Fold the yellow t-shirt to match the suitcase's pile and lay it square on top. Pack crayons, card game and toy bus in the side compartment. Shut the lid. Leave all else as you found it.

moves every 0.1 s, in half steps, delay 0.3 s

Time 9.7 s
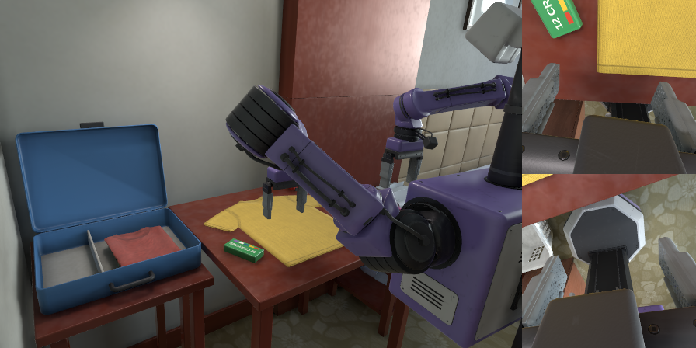C518 R598576472500600500589500545094e682511474 L518596460500600500589500545094e501520381

hold
R505494503500502500500 L499492497500498500500
R510486506502506501500 L499480495502492501500
R519474511504510500500 L497464489502486504500
R528466516506514501500 L497450485502480504500
R536454521507518500500e539502485 L496436479504476505500e517478466
R543446525509522501500e544514496 L495424476504470505500e510486459
R549438531509524501500e546524504 L494414474503466506500e502496457
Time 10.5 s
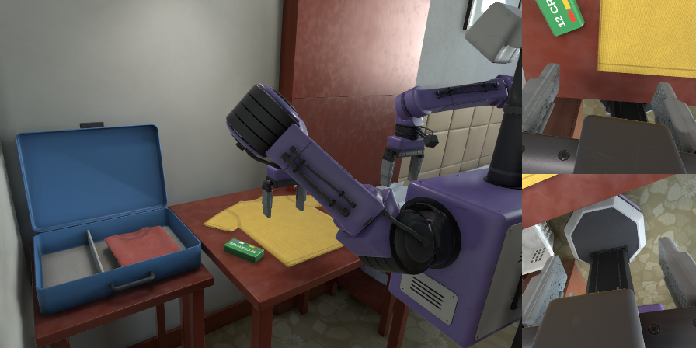C518 R600574473500600501591500542094e684511472 L518593459499600501587500549094e502518378

R553434533511526502500e547526507 L493408473503464506500e498504460
R553430536511528502500e544522500 L492404470503462506500e496506463
R554430534512528500500e539518497 L492402470505462507500e496506467
R556428535512528500500e534518497 L490400469505460507500e500504472
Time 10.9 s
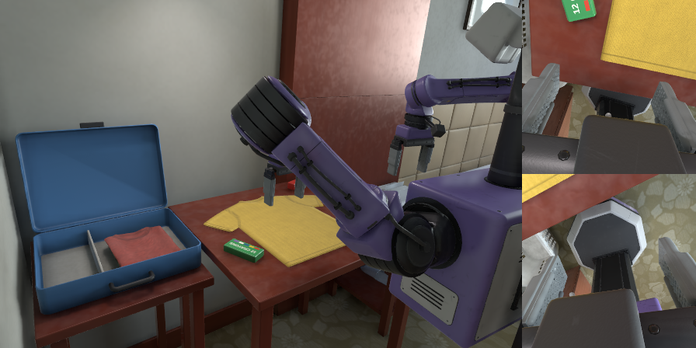C518 R607565477499600506595499531094e692513472 L517581455496600503578502563094e503516371

R556430535512528500500e531514495 L490400469505460507500e502500476
R556428535512528500500e527512493 L490402469505460507500e506496482
R556430535512528500500e523506488 L492402470505460507500e508492486
R556428535511530502500e521498480 L492402470503462506500e512490491
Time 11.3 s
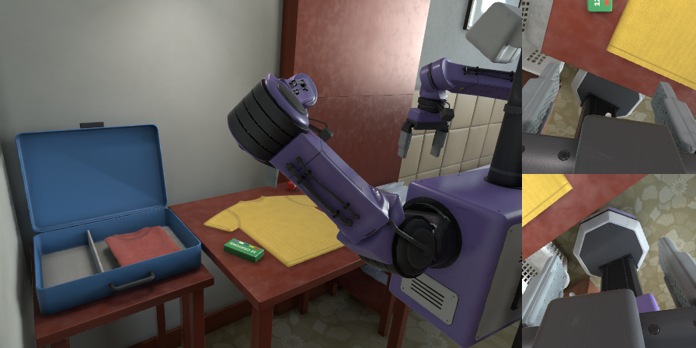C518 R615554482500599512599498516094e698517472 L516565450491600504563502578094e503517366

R556428535511530502500e520490470 L490400469503462506500e517484491
R554430534509528501500e518484464 L490402469503462506500e519480495
R555432532510528499500e515482462 L492404470504462509500e520482498
R550436529510526499500 L494412471505466507500e515484502
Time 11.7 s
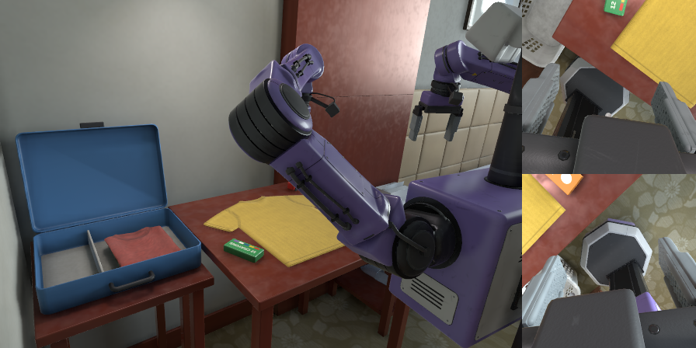C518 R624543488501598518600499500094e702517469 L515550446487599505545502589094e504516364

R544444528510522499500 L493424475503470506500e513486505
R535454523509518501500e505490480 L493438480502474504500e510488506
R528464519507514500500e503496490 L495450485502480504500e510490506
R521476512504510500500e502500497 L496466491501486503500e507492504
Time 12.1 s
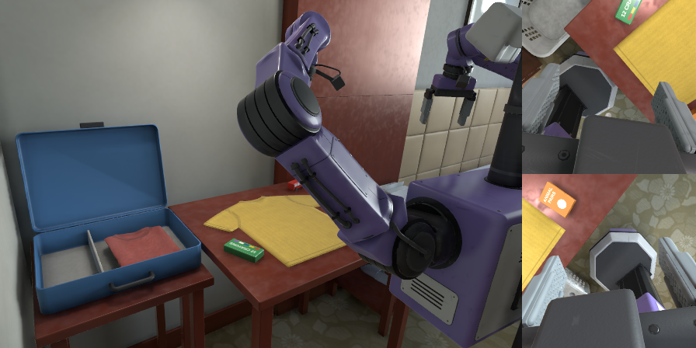C518 R633532493504597522599499485094e705514463 L514535441482598504526501597094e507513363

R512486507
hold
hold
hold
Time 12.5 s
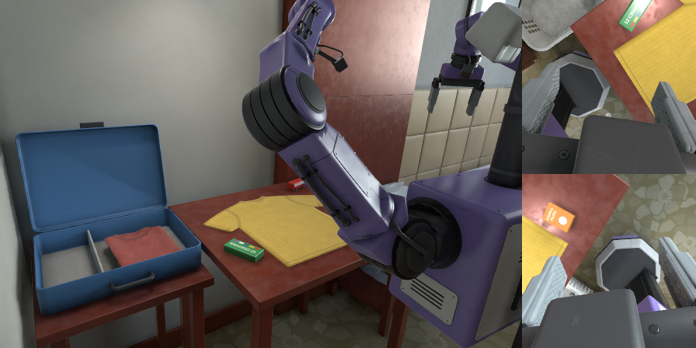C518 R637527496506597525597500478094e705514462 L513527438480598503515500599094e508512364

R487504502500496500500 L494502494501498498500
R477508503498490499500 L489504491500496496500
R462514506498482499500 L480506483501492494500e485516489
R450516506498476499500 L472508481501490491500e479522488
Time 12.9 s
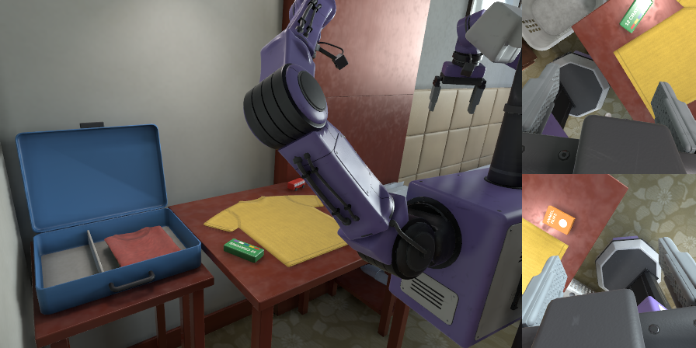C518 R637526496506597525597500478094e705514462 L513526438480598503514500599094e508512364

R438522508498470499500 L464510474502488489500e474530485
R428526509497466501500 L459512471500486488500e473532482
R420530511496462500500 L458514473501486487500e475532483
R420530511496460500500 L467512481502488489500e482524487
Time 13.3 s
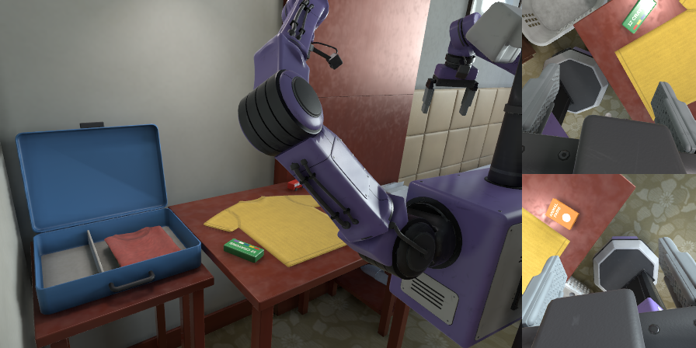C518 R630529497504597525599499489094e701514467 L509527435484599503509499600094e505515362

R439522509497470501500 Le491514492
hold
hold
hold
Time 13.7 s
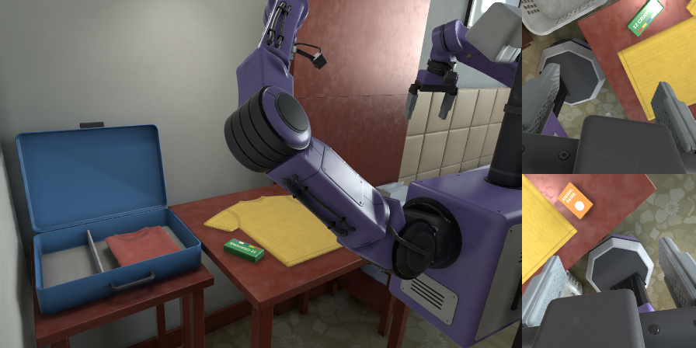C518 R618533499499597523600498509094e693516475 L503529432490599503503498600094e502519360

hold
hold
R486504501500494500500 L489510498499498497500
R472510500498488499500 L480518495500494493500
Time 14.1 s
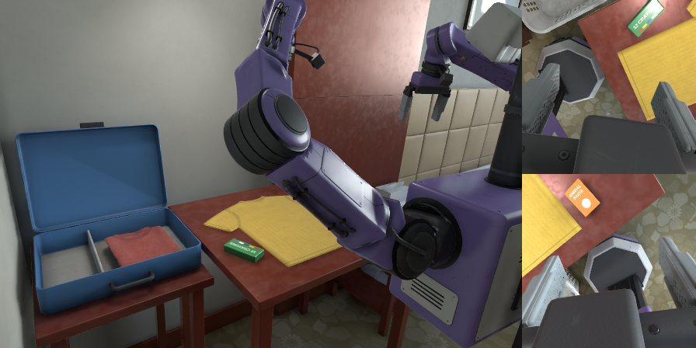C518 R617534499498597523599499512094e693517476 L503529432490599503502498600094e502519359

R452516500498480499500 L465532493501488487500
R433520500497474498500e450508531 L452542491502484480500
R418524501497470498500e437512537 L442552489504480477500e473544479
R409528501495466497500e427516538 L435558488505476475500
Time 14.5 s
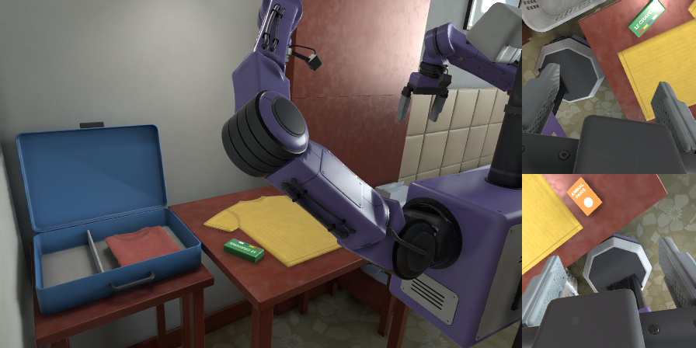C518 R614535499497597522599499517094e690517477 L501532431493600502499498600094e501521359

R405530500497462498500e423518536 L433560489503476474500
R405530500496460500500e420522534 L433560489503476474500
R402530501496460500500e417524531 L431560488504476472500e477552484
R402530501496460500500e415526527 L431562488504476472500
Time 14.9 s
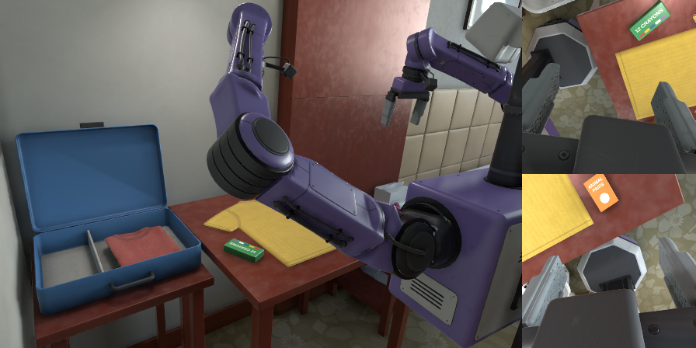C518 R600539499495598519594498534094e679519483 L491540429505600504487496599094e496529356

R402530501496462500500e414528522 L431562488504474472500
R405530500496462500500e411530518 L431560488503476474500
R409528501496464500500e415530511 L435556488504476477500
R418526501496466500500e422530508 L441550491503480479500
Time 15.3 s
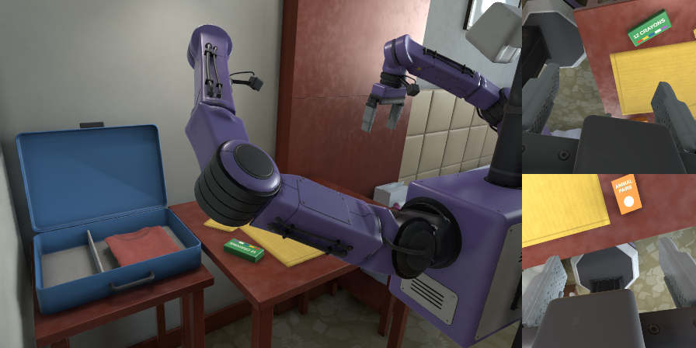C518 R584544499492599515584498554094e666523487 L480550428520598508474497596094e492537353

R433522500498472499500e433524503 L451542492503482483500
R449516500498478499500 L462532494502486485500
R468510500 L477520496
hold
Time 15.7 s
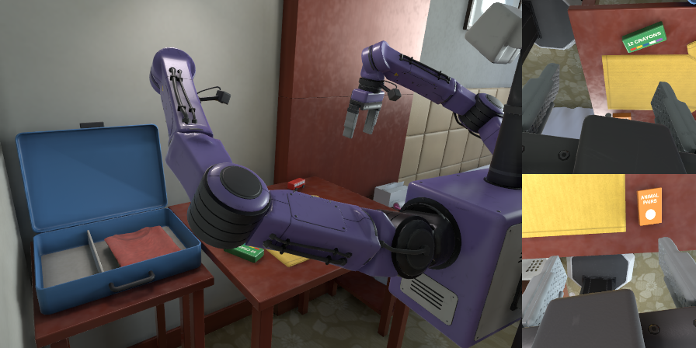C518 R571548499491599511573499569094e653527488 L470559426531594513462500592094e490544353

hold
hold
hold
hold
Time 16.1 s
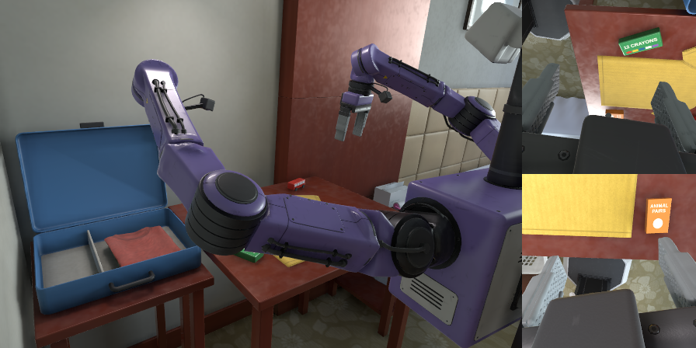C518 R567549499491599510569499573094e649528488 L467561425534593515458501591094e489545353

B501500500
B508500503
B521500509
B536501516
B549501521
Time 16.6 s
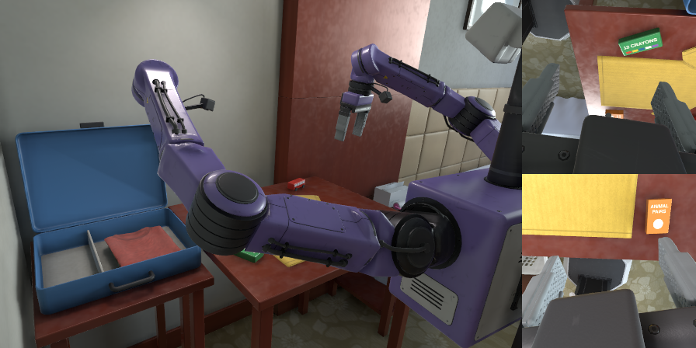C518 R567549499490599510569499573094e648529489 L467561425534593515458501591094e489545354

B558501523
L499502502 B562501524
R500500500 B560501525
L502498497 B554501523
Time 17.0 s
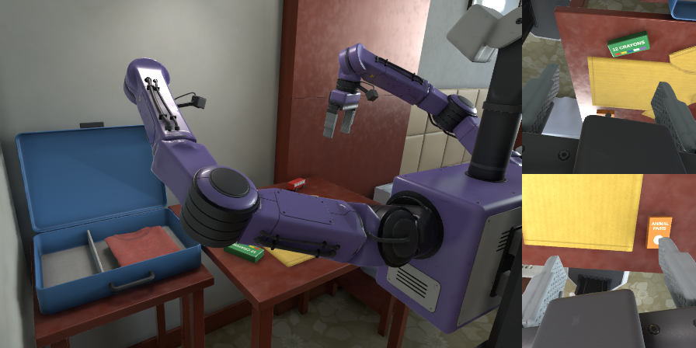C518 R554549510490599510565499576094e634529506 L458561432533593517454500589094e482545363

B544501519
L501498498 B531501513
R505498496 B516500506
R507496495
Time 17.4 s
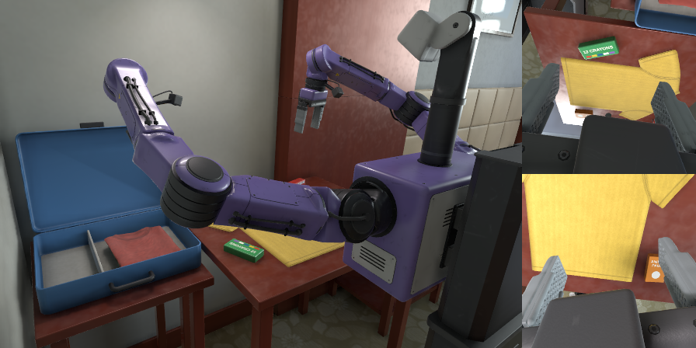C518 R534550527490599509560499580094e615528527 L444561442532593519448501586094e474545373

hold
L505496496
hold
hold
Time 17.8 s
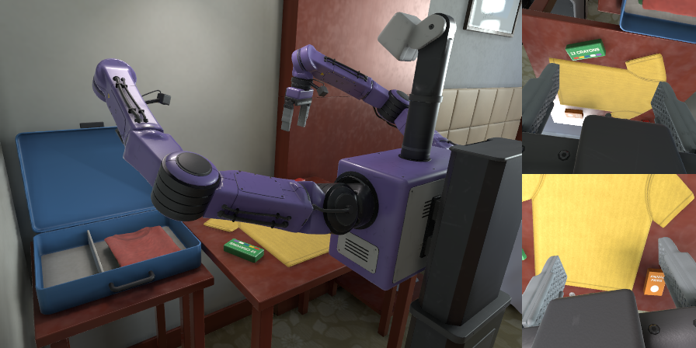C518 R529549531489599508559499581094e612528530 L440561445532593519447501585094e472545375

hold
hold
R502504492500502500460 L504502505501504503460
R500510484500502500460 L505508512501508503460
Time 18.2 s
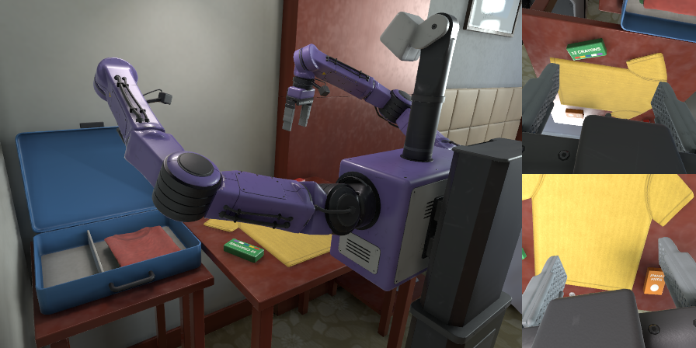C518 R529549531489599509559499581094e612528530 L440561445532593519447501585094e472545375

R498518476498504499460 L508514518501514503461
R499522469498504499477 L510516522500518504500
R500526463498504499500 L514518527501522505500
R500528456498506499500 L517520531501524505500
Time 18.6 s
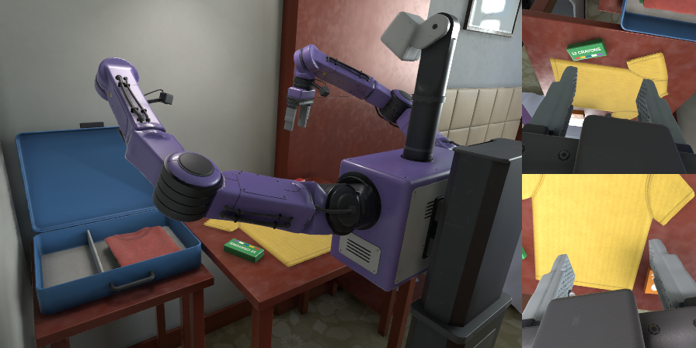C518 R529550529489599509559499581052e612528530 L441562445531593519449500586054e472545376

R500534449497506498500 L518524536502528508500
R500538444497508498500e495506501 L519526539502530508500
R498542439497508498500e492508502 L521530544503534511500
R499546434497510498500e488510500 L521532547504536509500
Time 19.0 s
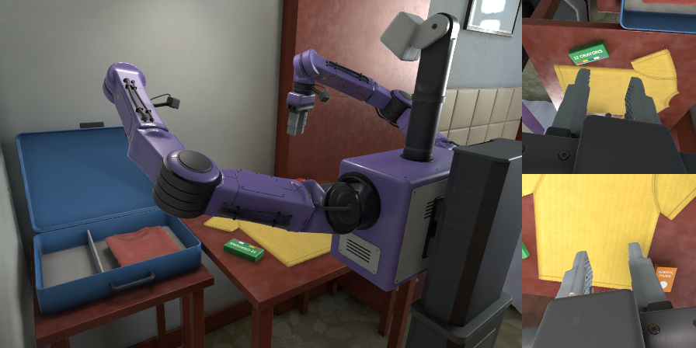C518 R529554523490599508561499579038e612528530 L443565450531594515460498591038e471544378

R499548430497510498500e488506497 L524534551503538511500
R499550426498510496500e484506495 L524536553503540511500
R499550426498510496500 L524534553503542511500
R499550426497510498500 L524536553503542511500
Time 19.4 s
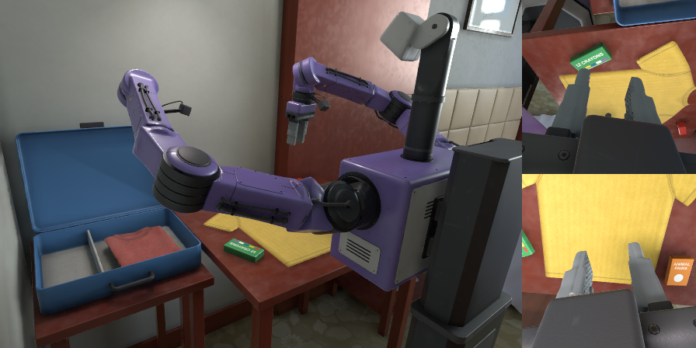C518 R529561514492599507565500576038e611530531 L446569457528595511478496597038e470544382

R499550426495510497500 L524536553503542511500
R499550426495510497500 L524536553505540512500
R499550426495510497500e471508490 L524536553505540512500
R499550426497510498500e469510489 L524536553505540512500
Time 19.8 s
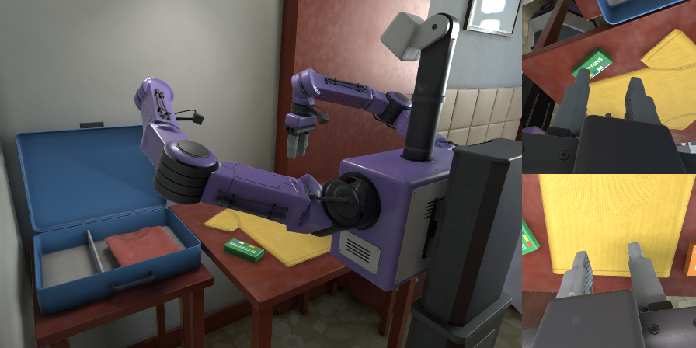C518 R529569502494600506569500572038e608530529 L450575465525597506501494600038e469542388

R499552426497510498500 L523536555503542511500
R499550426497510498500 L523534555503542511500e493506544
R499550426497510498500 L523534555503542511500e494506545
R499550426497510498500 L523534555505540512500
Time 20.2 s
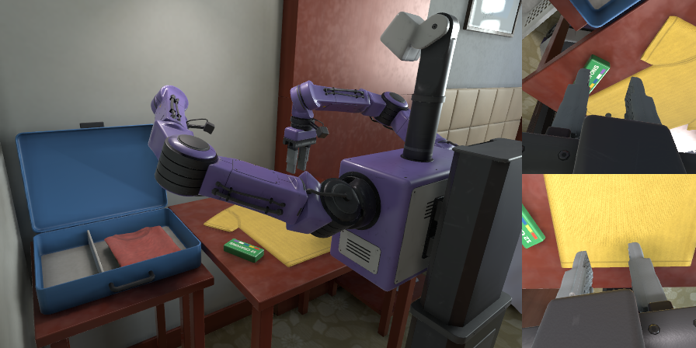C518 R528577490496600505573500568038e603531527 L453581474519598502523493597038e468541394

R499552426497510498500 L523536555505540512500
R498550427497510498500e460512477 L523536555503540511500
R499550426495510497500 L523536555503542511500
R498552427495508497500 L523536555503542511500
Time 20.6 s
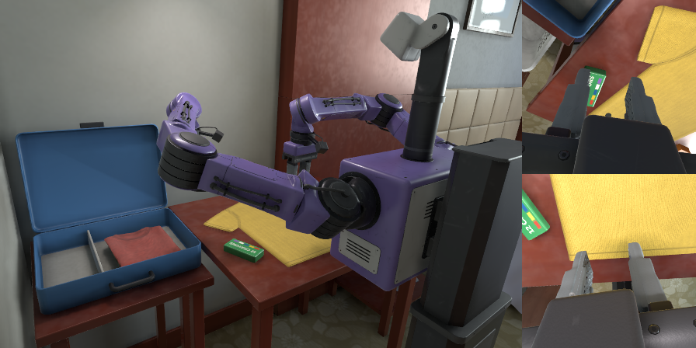C518 R528585478497600503577500564038e598532524 L457587482513599500546494589038e467542402

R497554429497508498500 L523536555505542512500
R496558435497508498500e460518472 L522536554503540511500
R494562446e463524476 L521540551504538509500
R493566457498504499500e466532483 L521546547504534509500
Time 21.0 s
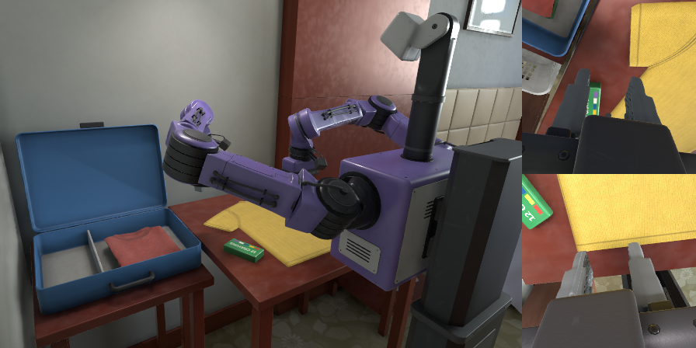C518 R528594466499600501580500560038e591533519 L461592491507600499565496576038e467542410

R493568468e470534485 L520558537503526506500
R492568474e474534489 L517568526501516505500
R491562479e477532491 L513574517501508503500e494534515
R493558484e481530493 L510576510
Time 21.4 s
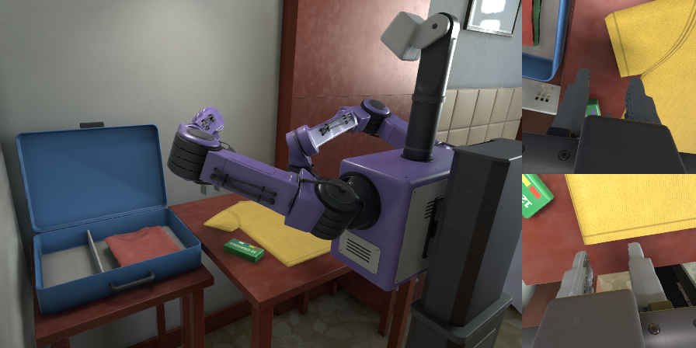C518 R527604458500600500582499557038e585538516 L464599499502600499579499561038e467545416

R494550487 L508570507
R494544490 L506562506
R494536490 L507550504
R498528492 L505540503
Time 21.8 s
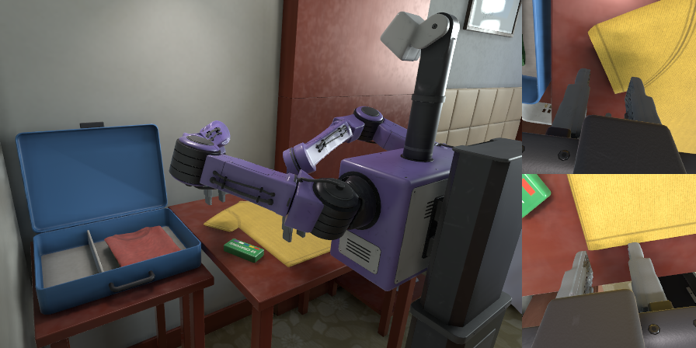C518 R526614455500600500582499557038e582543514 L466611502500600499582500557038e466550419

R499518495 L503526502
L502514501
hold
hold
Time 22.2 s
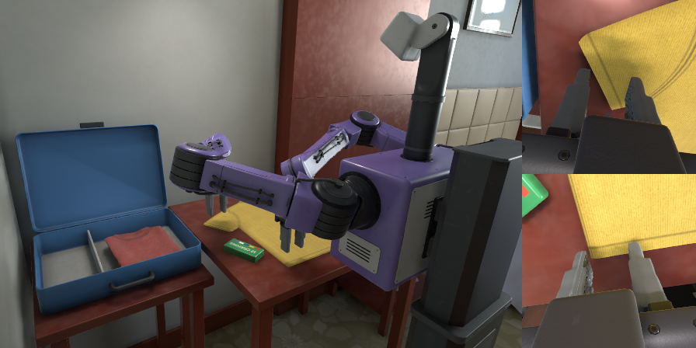C518 R525619453500600500582500557038e580545513 L467619503500600500582500557038e466552420

R500500500
hold
R500504500 L500504500
R500510500 L500510500
R500518500 L500518500
R499526502e496518502 L500526500
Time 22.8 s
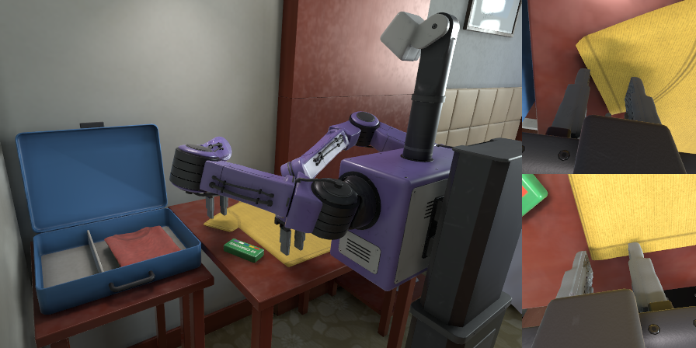C518 R525620453500600500582500557038e580545513 L467620503500600500582500557038e466552420

R499530502e497522505 L502532501
R500534500 L502534501
R500532500 L500532500
R500528500 L501528498
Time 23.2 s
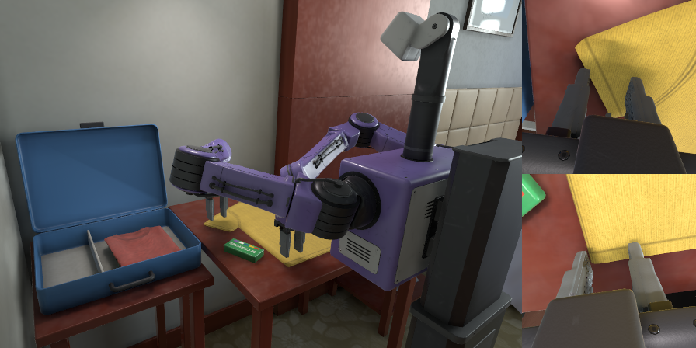C518 R525623453500600500582500557038e579547513 L467623503500600500582500557038e466554421

R499520502 L501520498
L500512500
hold
hold
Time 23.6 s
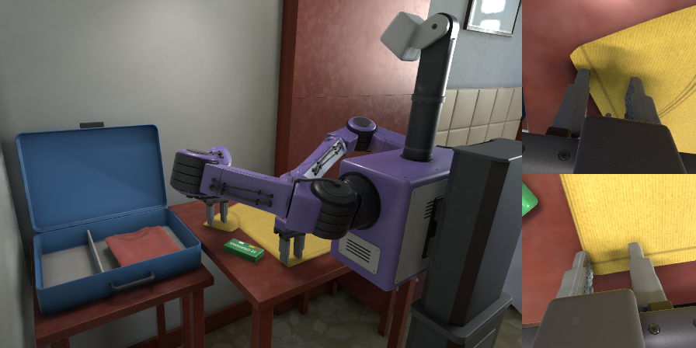C518 R525628453500600500582500557038e578549512 L467628503500600500582500557038e466555421

R504504505500500500490 L505506503500500500490
R508504507 L509504505
R509504508
R506504506500500500497 L505504503500500500497
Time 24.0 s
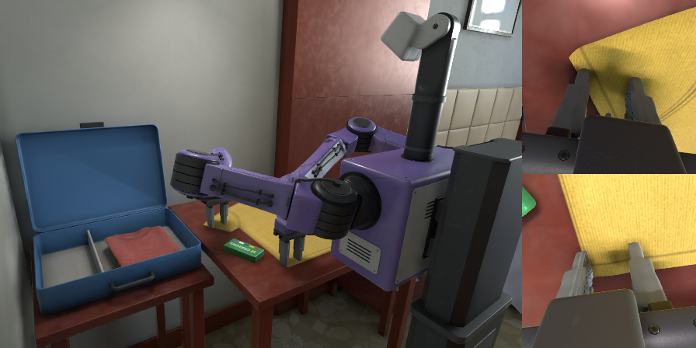C518 R525629453500600500582500557038e578549513 L467628503500600500582500557038e466555421

hold
hold
hold
hold
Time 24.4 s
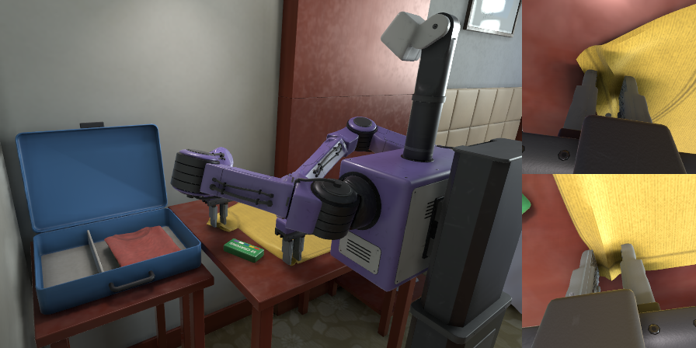C518 R526629454500600500582500557025e579549513 L468628504499600500582500557025e466555422

R505504503500500500490 L505504503499500497490
R509504508 L509504505
L509504505
L507504504500500500500
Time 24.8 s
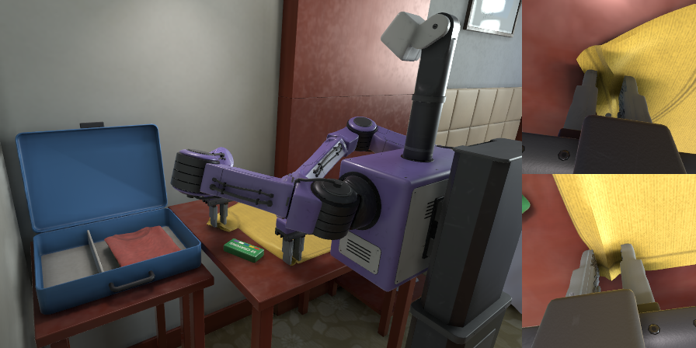C518 R526628454500600500582500557015e579549514 L468628504499600500582500557015e466555422

Le499508502
hold
L500504500
R502504501
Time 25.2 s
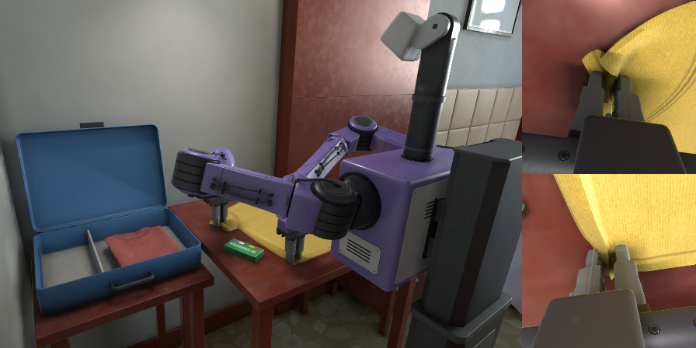C518 R527628454500600500582500557015e580549514 L469628504500600500582500557015e466555423

hold
R505504503500500500492 L503504502500500500493
R508502507500500500492e506506510 L506504506500500500493
R509502508 L508504507
